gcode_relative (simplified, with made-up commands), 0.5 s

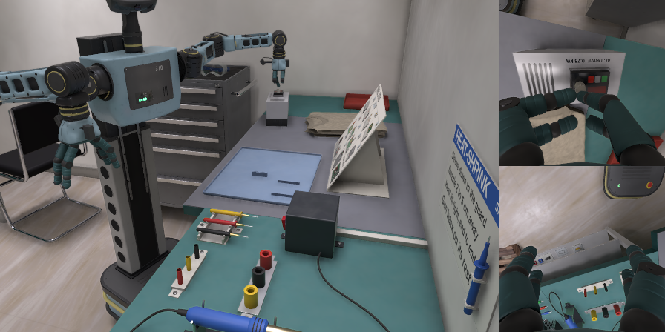R 379 -423 220, 0 0 -100, 0 100 0, 112, tips 19 -66 131, 19 66 131, -19 66 131, -19 -66 131. L 174 729 182, -7 11 -99, -50 86 13, 0, tips 2 1 132, 19 -14 106, -19 -12 106, -19 13 106. Base. Camera 1188 -839 602, -55 72 -42, 80 60 -2

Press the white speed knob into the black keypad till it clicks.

T1 G91 G1 X-0.5 Y-1.4 Z-0.4
T2 G91 G1 X0.6 Y1.7 Z-18.5 A1.8 B0.8 C0.1 S0.0
